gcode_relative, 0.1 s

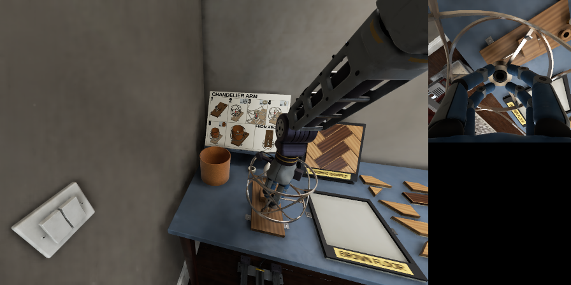R 694 95 159, 1 0 -100, 88 -47 0, 20, tips 20 -15 146, 18 21 146, -18 18 147, -18 -17 147. Base. Camera 296 211 590, 83 20 -53, 23 -97 0

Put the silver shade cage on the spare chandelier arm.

G91 G1 X0.2 Y-0.4 Z-1.9 A0.0 B0.0 C0.0 S4.8
